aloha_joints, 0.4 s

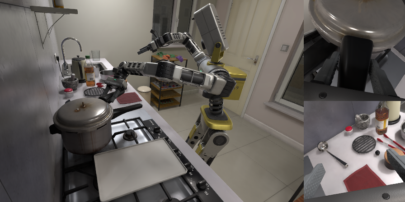R joints 138 51 -112 119 -115 65 74, 523 -192 377, 88 2 -47, 2 -100 0, 110. L joints 104 11 -116 56 -114 97 109, 630 242 198, 29 73 -62, 93 -38 -1, 52. Torso joints 460. Base. Camera 354 988 582, 5 -89 -45, -99 -8 6
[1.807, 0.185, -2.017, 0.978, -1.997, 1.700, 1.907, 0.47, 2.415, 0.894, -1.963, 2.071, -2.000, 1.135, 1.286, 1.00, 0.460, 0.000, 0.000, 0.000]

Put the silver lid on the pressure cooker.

[1.802, 0.189, -2.024, 0.999, -2.011, 1.700, 1.927, 0.38, 2.416, 0.896, -1.963, 2.073, -2.001, 1.136, 1.286, 1.00, 0.460, 0.000, 0.000, 0.000]
